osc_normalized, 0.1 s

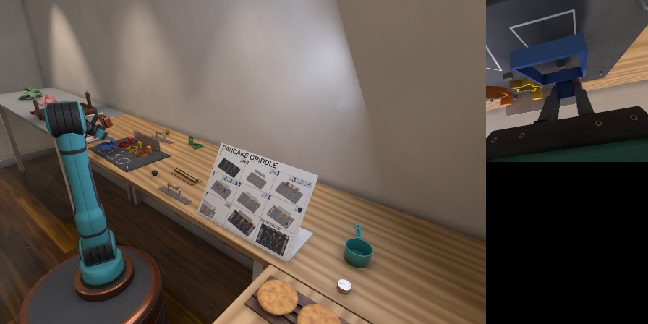R 461 447 63, 75 -7 -66, 8 100 -1, 25. Base. Camera -374 -1085 695, 74 52 -43, 58 -81 3

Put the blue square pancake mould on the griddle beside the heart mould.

[-0.001, 0.003, 0.000, 0.000, 0.000, 0.000, 1.00, 0.000, 0.000, 0.000]
